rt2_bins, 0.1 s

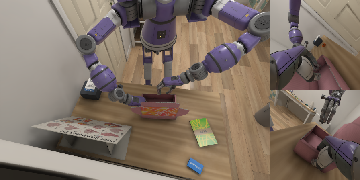R 443 -157 34, 1 14 -99, 5 99 14, 3, tips 15 37 122, 18 55 124, 2 55 123, -12 55 121. L 400 -18 131, 24 -32 -92, 21 94 -27, 32, tips 15 -23 124, 21 -70 125, 4 -70 125, -12 -70 122. Base. Camera 813 -128 828, -53 -8 -84, 1 99 -10

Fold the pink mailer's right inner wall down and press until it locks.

0 128 128 128 128 128 128 255 128 128 128 128 128 128 128 128 128 128 128 128 128 128 128 128 128 128 170 128 128 128 128 128 128 128 128 128 128 128 128 128 128 128
